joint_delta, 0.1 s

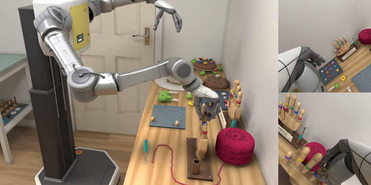R joints 43 49 -32 84 52 -64 16, 775 -369 208, 3 0 -100, 97 24 3, 10, tips 16 37 134, 26 63 135, 7 64 135, -11 47 60. L joints 85 54 -61 135 67 -99 95, 556 85 440, 0 0 -100, -100 0 0, 104, tips 9 10 133, 25 -112 135, 6 -113 135, -11 -113 131. Torso joints 816. Base. Camera 720 -1289 731, -20 88 -43, 98 22 0

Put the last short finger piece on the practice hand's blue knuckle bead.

R497499500500498503500501t500499500i500501500m500501500r500499500 B500500500
